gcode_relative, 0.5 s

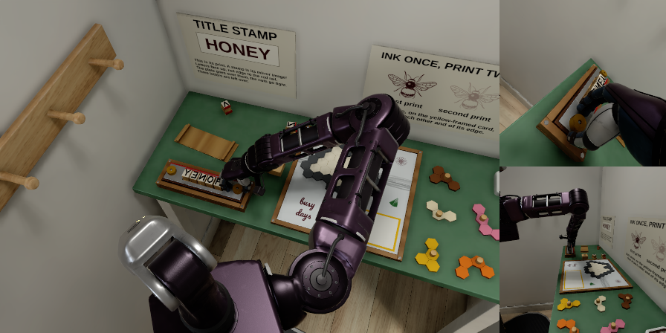R 448 -101 40, 0 0 -100, 54 84 0, 35, tips 13 16 104, 20 64 106, 5 63 106, -8 34 51, -18 33 46. Base. Camera -107 -69 980, 54 -7 -84, -29 -95 -10

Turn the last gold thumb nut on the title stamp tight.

G91 G1 X1.1 Y-0.9 Z-0.1 A0.0 B-0.3 C20.6 S34.9
M100 (ring) 0.0 -0.3 1.8
M100 (little) -0.1 -0.5 1.4
